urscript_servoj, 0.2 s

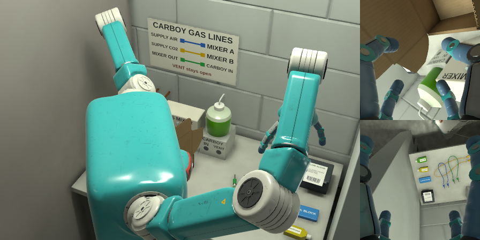R joints 127 62 -75 86 131 -116 -28, 362 -210 708, 0 0 -100, 0 100 0, 126, tips 0 -73 123, 72 0 123, 0 72 123, -72 0 123. L joints 56 121 -135 104 16 49 38, 132 543 240, 45 -55 -71, -63 37 -68, 70, tips 0 42 124, 41 0 123, 0 -41 123, -41 0 123. Torso joints 629. Base. Camera -12 -948 1426, 12 77 -63, 99 -16 -2
servoj([2.2131, 1.0907, -1.3032, 1.5070, 2.2797, -2.0179, -0.4920]) # right
rq_move(0) # right
set_thumb([0.000, -0.073, 0.123]) # right
set_index([0.072, 0.000, 0.123]) # right
set_middle([0.000, 0.072, 0.123]) # right
set_ring([-0.072, 0.000, 0.123]) # right
servoj([0.9777, 2.1169, -2.3603, 1.8231, 0.2719, 0.8592, 0.6653]) # left
rq_move(113) # left
set_thumb([0.000, 0.042, 0.124]) # left
set_index([0.041, 0.000, 0.123]) # left
set_middle([0.000, -0.041, 0.123]) # left
set_ring([-0.041, 0.000, 0.123]) # left
set_torso([0.629])
set_base([0.000, 0.000, 0.0000])

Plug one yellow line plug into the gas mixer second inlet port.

servoj([0.9355, 2.1147, -2.3534, 1.8998, 0.2803, 0.6835, 0.7352]) # left
set_index([0.042, 0.000, 0.124]) # left
set_middle([0.000, -0.042, 0.124]) # left
set_ring([-0.042, 0.000, 0.124]) # left
set_base([0.000, 0.000, 0.0002])
